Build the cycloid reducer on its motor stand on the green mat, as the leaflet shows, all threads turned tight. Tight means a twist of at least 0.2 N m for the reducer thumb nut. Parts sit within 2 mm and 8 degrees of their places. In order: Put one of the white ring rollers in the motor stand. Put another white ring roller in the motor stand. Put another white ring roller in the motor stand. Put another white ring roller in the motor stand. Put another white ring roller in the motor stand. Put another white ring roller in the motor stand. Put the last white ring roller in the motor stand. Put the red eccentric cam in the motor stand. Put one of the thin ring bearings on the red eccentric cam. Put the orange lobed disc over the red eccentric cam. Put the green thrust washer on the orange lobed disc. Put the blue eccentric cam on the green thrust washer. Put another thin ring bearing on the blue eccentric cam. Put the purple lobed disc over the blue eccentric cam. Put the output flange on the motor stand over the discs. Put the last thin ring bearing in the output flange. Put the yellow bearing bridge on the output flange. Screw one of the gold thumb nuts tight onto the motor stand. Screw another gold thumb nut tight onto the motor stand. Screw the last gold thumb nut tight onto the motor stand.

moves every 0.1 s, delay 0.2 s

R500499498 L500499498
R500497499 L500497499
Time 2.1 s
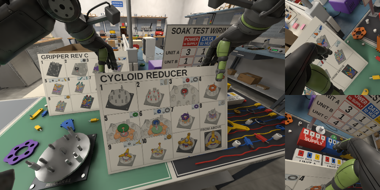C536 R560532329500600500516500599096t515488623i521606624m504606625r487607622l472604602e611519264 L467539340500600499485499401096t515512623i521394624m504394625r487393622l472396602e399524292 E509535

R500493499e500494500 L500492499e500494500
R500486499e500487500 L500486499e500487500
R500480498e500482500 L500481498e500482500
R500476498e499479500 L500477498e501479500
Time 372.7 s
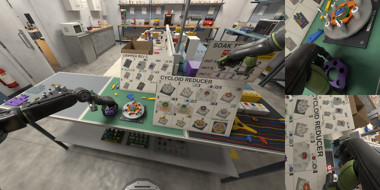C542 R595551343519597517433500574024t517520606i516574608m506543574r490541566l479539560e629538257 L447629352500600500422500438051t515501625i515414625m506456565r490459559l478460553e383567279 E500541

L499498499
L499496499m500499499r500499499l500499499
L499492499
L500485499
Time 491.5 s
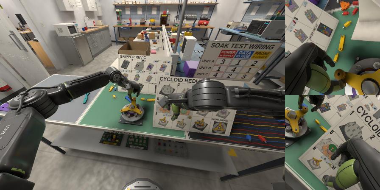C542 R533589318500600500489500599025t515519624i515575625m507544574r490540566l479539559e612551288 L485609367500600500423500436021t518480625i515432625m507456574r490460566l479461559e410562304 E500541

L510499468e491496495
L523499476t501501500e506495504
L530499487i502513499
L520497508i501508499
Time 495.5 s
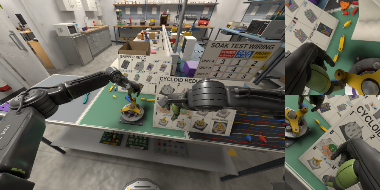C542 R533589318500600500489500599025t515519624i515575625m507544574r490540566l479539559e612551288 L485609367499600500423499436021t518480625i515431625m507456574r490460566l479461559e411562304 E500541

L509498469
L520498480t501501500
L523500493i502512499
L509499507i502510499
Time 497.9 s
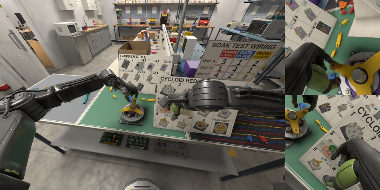C542 R534588317500600500489500599025t515519624i515575625m507544574r490540566l479539559e613551287 L485609358500600500423500436021t514475624i513421626m507456574r490460566l479461559e404562298 E500541

L506498524i500502500
L489499528
L475499522
L470500509
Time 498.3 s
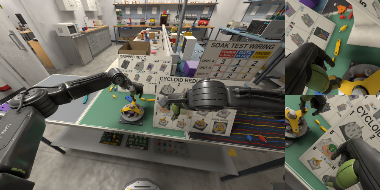C542 R533589318500600500489500599025t515519624i515575625m507544574r490540566l479539559e612551288 L491609363500600499423499436020t519479625i515432625m507456574r490460566l479461559e411561304 E500541

L476500493t490490499
L493501476t498497500
L510498469t500499500e490497494
L524498476e506495504
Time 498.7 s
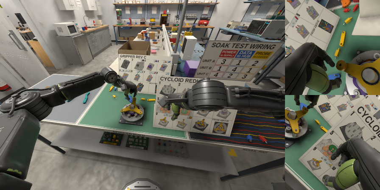C542 R533589317500600500489500599025t515519624i515575625m507544574r490540566l479539559e613551287 L482610364500600500423500436016t514475624i515431625m507456574r490460566l479461559e407562300 E500541

L531499486i502511499
L520498508i501507499
L506497524i500502500
L489499527t500501500i501500500
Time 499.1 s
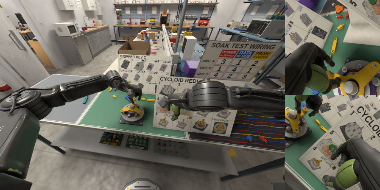C542 R533589317500600500489500599025t515519624i515575625m507544574r490540566l479539559e613551288 L491609357500600500423500436016t515475624i515431625m507456574r490460566l479461559e407561301 E500541

L475500522i500499500
L469500509t491495499
L475500493t490490499
L494501476t498497499
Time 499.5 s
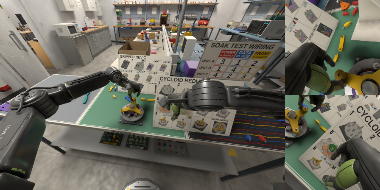C542 R533589318500600500489500599025t515519624i515575625m507544574r490540566l479539559e612551288 L485609367500600500423500436022t519480625i515431625m507456574r490460566l479461559e410562304 E500541

L510498469t500499500e491496495
L524498476e506495504
L530499486i502512499e517499510
L520497508e520500511
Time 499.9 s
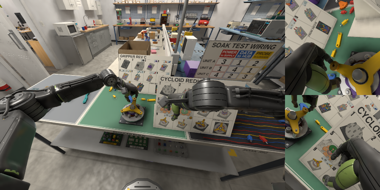C542 R533589317500600500489500599025t515519624i515575625m507544574r490540566l479539559e613551287 L485609358500600500423500436021t514475624i513421626m507456574r490460566l479461559e404561298 E500541

L506498524i500502500e519501510
L489499528e510501505
L476499523t499499500i500499500
L470499509
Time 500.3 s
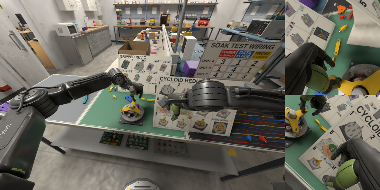C542 R533589318500600500489500599025t515519624i515575625m507544574r490540566l479539559e612551288 L491609363500600499423499436020t520478625i515432625m507456574r490460566l479461559e411561304 E500541

L475500492t490489499
L491501474t498497499
L507499466
L523498475t501501500
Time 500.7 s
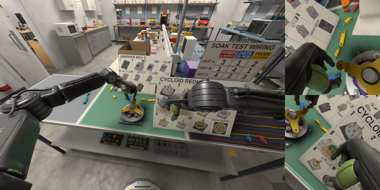C542 R533590317500600500489500599025t515519624i515575625m507544574r490540566l479539559e613551287 L481610363500600500423500436016t514475625i515431625m507456574r490460566l479461559e407563300 E500541

L535499487i503514499e521497513
L525497510i502512499
L511498527i500503500
L491499530i499500500
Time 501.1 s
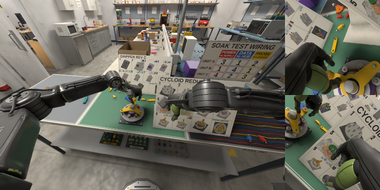C542 R533589317500600500489499599025t515519624i515575625m507544574r490540566l479539559e613551288 L491609357500600500423500436017t515475624i515431625m507456574r490460566l479461559e407561301 E500541

L474500522i499498500
L465501507t491497500
L465505491t484497500
L486506474t489498499
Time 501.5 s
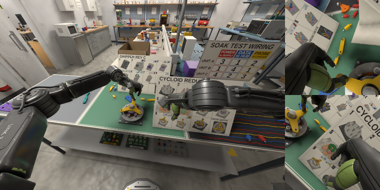C542 R533589318500600501489499599025t515519624i515575625m507544574r490540566l479539559e612551289 L487608368500600500423500436019t529478624i515432625m507456574r490460566l479461559e411562305 E500541

L507499467t497499499e488497493
L525498475e504494503
L538498485t502501500i503512499
L527496508i502514499
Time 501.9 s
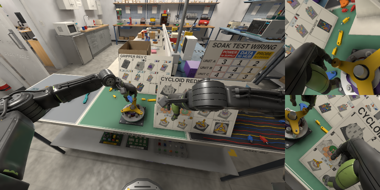C542 R534589317500600500489500599025t515519624i515575625m507544574r490540566l479539559e614551286 L484609358500600501424501435023t513475624i513417626m507456574r490460566l479461559e404562297 E500541

L512497527i501503500
L490500530
L474501522i499498500
L465502507t491496500
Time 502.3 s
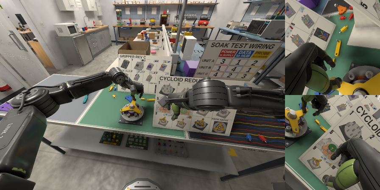C542 R533588318500600501489499599025t515519624i515575625m507544574r490540566l479539559e612551288 L492608364500600499423500436019t520478624i516433625m507456574r490460566l479461559e412561304 E500541

L465504491t482496501
L485506474t489498500
L507499468t498500500e488495493
L525497476i501501500
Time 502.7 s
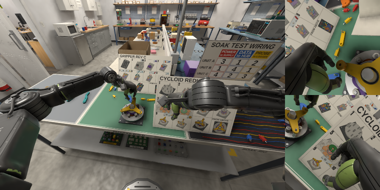C542 R533588318500600500489500599025t515519624i515575625m507544574r490540566l479539559e613551288 L481609363500600500423500436016t515475624i515431625m507456574r490460566l479461559e406562300 E500541

L540497484t502501500i502509499
L531497504i503515499
L513497525t501500500i501504499
L491500530i500501500
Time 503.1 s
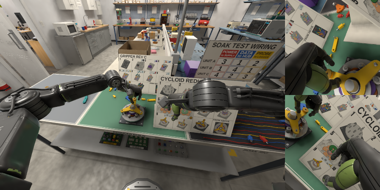C542 R534588317500600500489500599025t515519624i515575625m507544574r490540566l479539559e613551287 L491609357500600500423500436017t514475624i515430625m507456574r490460566l479461559e407561301 E500541

L474501523i499499500
L464502507
L464504491t484500501
L481506477t481501500i500499500e477499487
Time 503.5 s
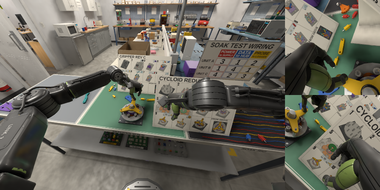C542 R533588318500600500489499599025t515519624i515575625m507544574r490540566l479539559e612551289 L488608367501600499423500436016t534474623i515432625m507456574r490460566l479461559e411562305 E500541

L506501469t495500500
L522497479t499500500i501502500
L531498491i502511499
L516498503i503516499
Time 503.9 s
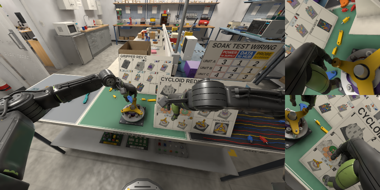C542 R534589317500600500489500599025t515519624i515575625m507544574r490540566l479539559e614551286 L483610359500600501424500435023t513475624i513419626m507456574r490460566l479461559e404562297 E500541

L497498512i501505499
L491500510i500501500
Li499498500
hold
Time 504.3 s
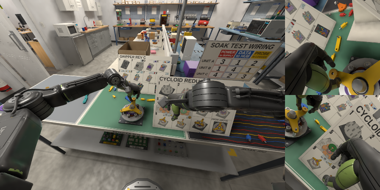C542 R533589317500600501489499599025t515519624i515575625m507544574r490540566l479539559e612551288 L486610362499600500423500436015t515475624i516434625m507456574r490460566l479461559e407562302 E500541

hold
hold
hold
L509498488
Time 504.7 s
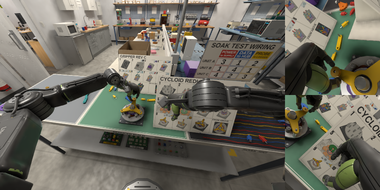C542 R533589317500600500489500599025t515519624i515575625m507544574r490540566l479539559e613551287 L486610362500600500423500436016t515475624i515432625m507456574r490460566l479461559e408562301 E500541

L517498481
L516498498
L508498521
L492499528e510498505
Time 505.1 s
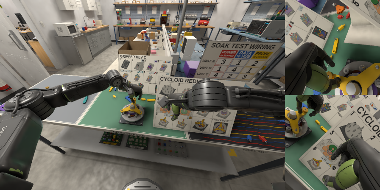C542 R533589317500600500489500599025t515519624i515575625m507544574r490540566l479539559e613551288 L491610358500600500423500436016t515475624i515432625m507456574r490460566l479461559e408562302 E500541

L475500522
L465500507t491496499
L464503492t485498500
L484507476t486498499
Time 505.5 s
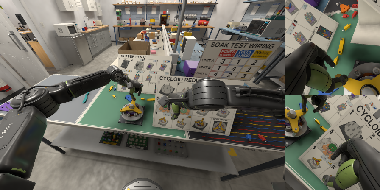C542 R533588318499600500489499599025t515519624i515575625m507544574r490540566l479539559e612551289 L487607367500600499423500436018t531477624i515432625m507456574r490460566l479461559e411561305 E500541

L506500469t496500500
L525497475t499500500
L541497483
L531497504i503515499
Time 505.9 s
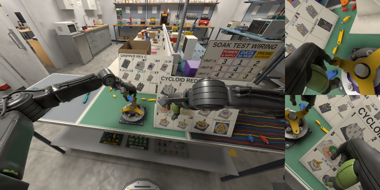C542 R534588317500600500489500599025t515519624i515575625m507544574r490540566l479539559e614551286 L483609359500600501425501434022t513474624i513419626m507456574r490460566l479461559e404561297 E500541

L512497525i501504500e525498513
L490499530i500501500
L473500523
L464502507
